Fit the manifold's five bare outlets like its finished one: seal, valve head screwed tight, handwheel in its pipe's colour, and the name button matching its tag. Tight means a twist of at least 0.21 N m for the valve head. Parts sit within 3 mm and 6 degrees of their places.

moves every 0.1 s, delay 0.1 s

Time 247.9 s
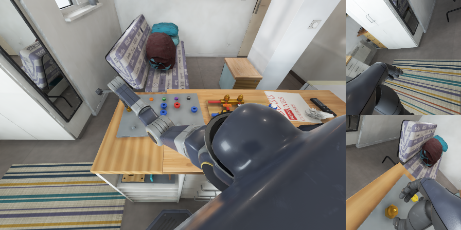C548 R428642404500600500478500598041t515519624i524574625m506575625r490540566l479539560e490603323 L373621242500600500570500429096t515512623i521394624m504394625r487393622l472396602e415605157 E455548

R502515501
R502519500
R501518500
R501516500
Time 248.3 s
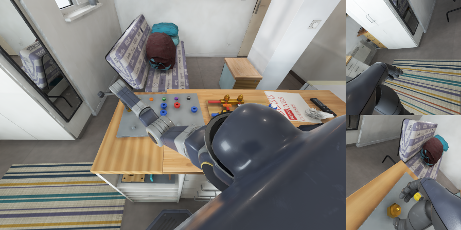C548 R428648404500600500478500598041t515519624i524574625m506575625r490540566l479539560e491604323 L373621242500600500570500429096t515512623i521394624m504394625r487393622l472396602e415605157 E455548

R501513499t500504500i500496500m500496500
R502509499t500511500i500489500m500489500
R502506499t501505500i500498500m500498500
Ri500499500m500498500
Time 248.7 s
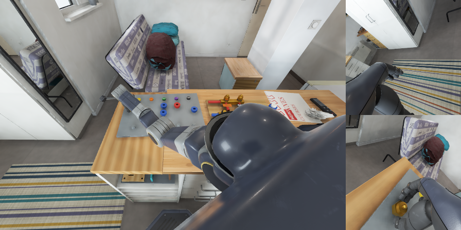C548 R428653404500600500478500598028t515525624i524568625m506568625r490540566l479539560e491604323 L373621242500600500570500429096t515512623i521394624m504394625r487393622l472396602e415605157 E455548

R501501499501499500500t500501500i500499500m500499500
R501500500t500508498i500494499m500494499r500500499l500500499
R501499500500501500500t501515496i499491498m500492497r500500497l501500497
Rt500502500i500499500m500499500r500499500l501500500
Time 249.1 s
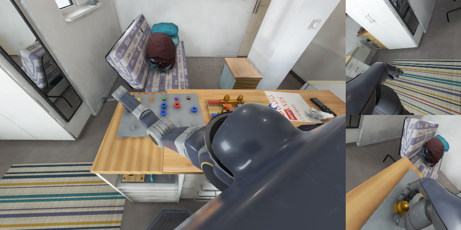C548 R428654404500600500477500597025t515527624i524567625m507567625r490540566l478539559e491604323 L373621242500600500570500429096t515512623i521394624m504394625r487393622l472396602e415605157 E455548

Rt501507499i499497500m500497499r500500499l501500500
Rt501513497i499494499m499494498r500501498l500501498
Rt502517495i499492498m499492497r500500497l500500497
R502498499t502517495i499491497m499491497r500500497
